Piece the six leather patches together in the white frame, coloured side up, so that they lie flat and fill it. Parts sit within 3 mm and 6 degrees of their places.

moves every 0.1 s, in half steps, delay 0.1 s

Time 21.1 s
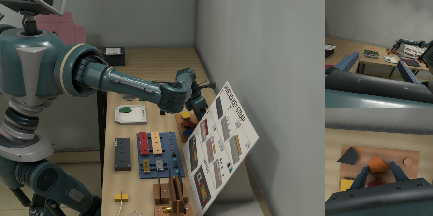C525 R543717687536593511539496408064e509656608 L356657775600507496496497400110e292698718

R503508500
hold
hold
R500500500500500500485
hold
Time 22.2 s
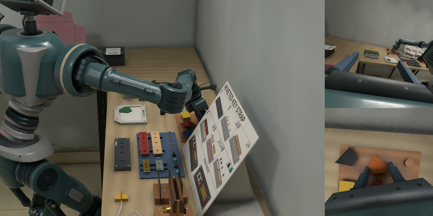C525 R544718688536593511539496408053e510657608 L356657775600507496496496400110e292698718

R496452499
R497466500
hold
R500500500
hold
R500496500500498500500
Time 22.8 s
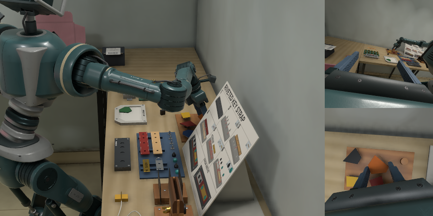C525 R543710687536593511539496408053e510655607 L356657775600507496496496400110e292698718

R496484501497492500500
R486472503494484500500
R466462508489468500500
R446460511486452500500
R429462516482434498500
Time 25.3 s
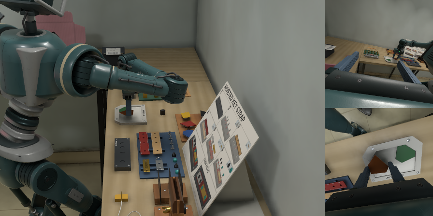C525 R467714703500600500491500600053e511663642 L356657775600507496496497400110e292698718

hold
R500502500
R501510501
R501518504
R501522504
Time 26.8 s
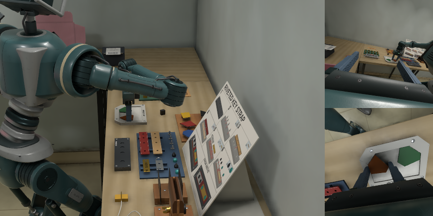C525 R467719703500600500491500600053e511666642 L356657775600507496496497400110e292698718

hold
R500500500500500500510
R500500500500500500508
hold
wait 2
R500490503
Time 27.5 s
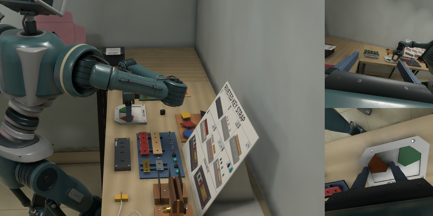C525 R467719703500600500491500600061e511666642 L356657775600507496496496400110e292698718

R498482510503500500500
R495482527506500500500
R491492540
R493502538503500500500
R497510525
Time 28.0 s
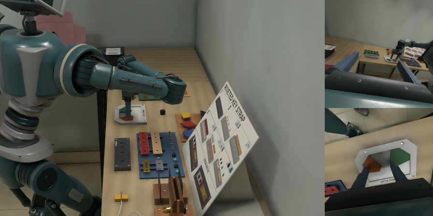C525 R466716709500600502491498600061e510665646 L356657775600507496496497400110e292698718

R500514511
R499512504
R499508501
hold
hold
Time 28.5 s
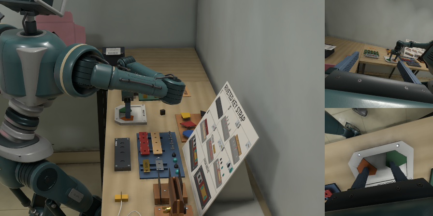C525 R465719711500600503491497600061e509667648 L356657775600507496496497400110e292698718

R501492499
R501480499
R503466500
R507458501
R521448502506496497500
R542440503513490493500
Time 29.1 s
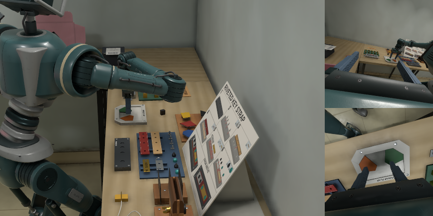C525 R467712711500600503491497600061e511662648 L356657775600507496496496400110e292698718

R572444502521488485500
R598452500524486479500
R615468494517482478500
R620480489506480483500
R622494484494482489500
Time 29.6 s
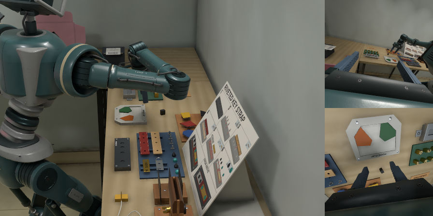C525 R489700711513597520476484596061e514655631 L356657775600507496496497400110e292698718

R619502481487482496500
R609512483479482507500
R598520485473484518500e503490517
R578530491476486521500
R554538495484490515500
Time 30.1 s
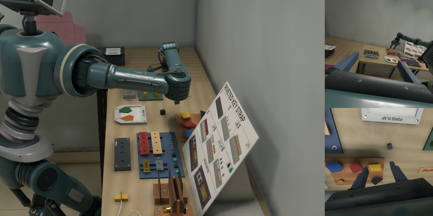C525 R518702707505600506462497592061e514653629 L356657775600507496496496400110e292698718

R530540496490494507500
R513534499496496501500
R503520500
hold
hold
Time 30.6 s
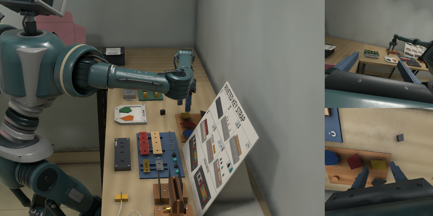C525 R523709706500600500458500591061e514655632 L356657775600507496496497400110e292698718

hold
R501514501
R503528500
R503534500
R503528500
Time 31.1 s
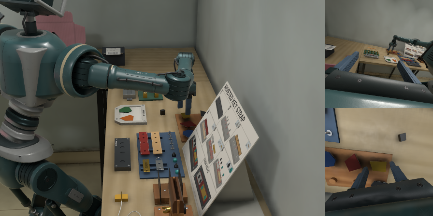C525 R524714706500600500458500591061e514656632 L356657775600507496496497400110e292698718

R500522500
R500514500
R500508500
hold
hold
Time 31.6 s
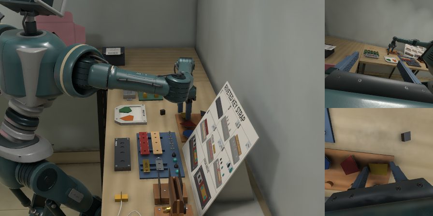C525 R524718706500600500458500591061e513658632 L356657775600507496496497400110e292698718

R500500500500502500485
hold
hold
hold
R500498500
R500490500500498500495
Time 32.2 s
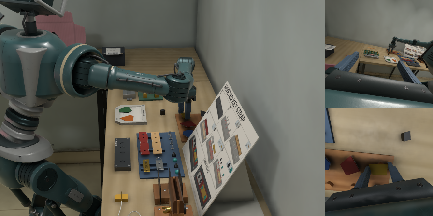C525 R524718706500600500459500591049e513658632 L356657775600507496496497400110e292698718

R500480500
R500466500
R500458500
R500470500
hold
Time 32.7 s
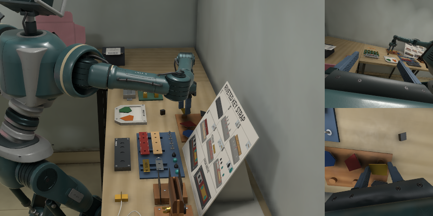C525 R524710706500600500458500591049e514655632 L356657775600507496496497400110e292698718

hold
hold
R497488500500506500500
R494478500500516500500
R489470500503532497500
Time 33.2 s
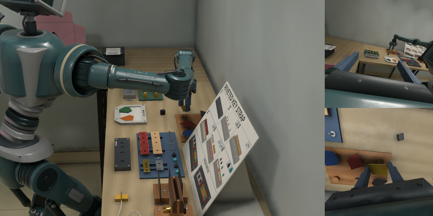C525 R523708706500600500462500593049e514654632 L356657775600507496496497400110e292698718

R482470498506546494500
R470472498510562493500
R465474498514574492500
R460480500518580493500
R458484500520584495500
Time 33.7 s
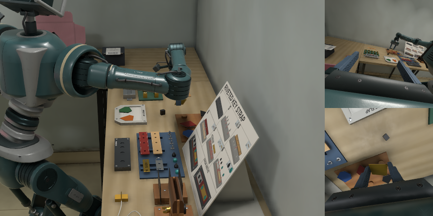C525 R516701706509599508517490598049e514653626 L356657775600507496496497400110e292698718

R458488500520586500500
R459492501518586504500
R458496500515586510500
R455500500514586511500
R456502498513586513500e500502506
